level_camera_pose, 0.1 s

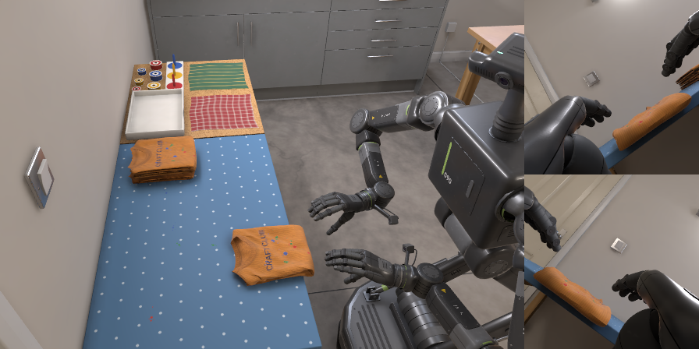R 200 901 802, -76 53 -37, -47 -85 -24, 96, tips 15 -12 123, 21 106 124, 4 107 126, -13 107 122, -28 105 102. L 224 901 646, -84 53 12, 52 85 -8, 96, tips 15 13 123, 21 -106 124, 4 -106 125, -13 -107 122, -28 -105 102. Base. Camera 1714, 1 66 75, 100 -2 0
R550725450424553463453415476096t500500500i500500500m500500500r500500500l500500500 L556725412416553512552585492096t500500500i500500500m500500500r500500500l500500500 B500500500

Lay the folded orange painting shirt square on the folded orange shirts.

R550725450421548460457412479096t500504502i500496502m500495500r500495500l500497502 L556726412413548513548588493096t500496501i500504501m500505500r500505500l500503502
